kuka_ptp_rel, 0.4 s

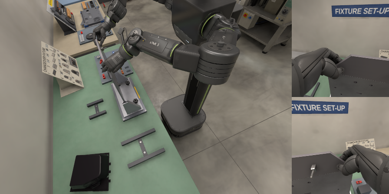R joints 116 47 -111 118 48 -57 131, 582 -104 1285, 38 56 -74, 87 -49 8, 2, tips 10 35 102, 16 48 104, 5 50 106, -8 36 47, -18 35 43. L joints 114 45 -108 118 47 -60 133, 580 90 1285, 39 -55 -74, -86 -50 -8, 2, tips 11 -34 102, 19 -46 104, 5 -50 105, -8 -36 47, -18 -35 43. Torso joints 889. Base. Camera 548 613 1701, -13 -56 -82, -92 37 -11

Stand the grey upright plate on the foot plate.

R: PTP_REL {A1 -4.21, A2 0.43, A3 -2.05, A4 2.06, A5 -7.58, A6 0.15, A7 4.82}
R: GRIP(0.0)
L: PTP_REL {A1 -4.26, A2 0.04, A3 -2.06, A4 1.86, A5 -7.28, A6 -0.04, A7 4.67}
L: GRIP(0.0)
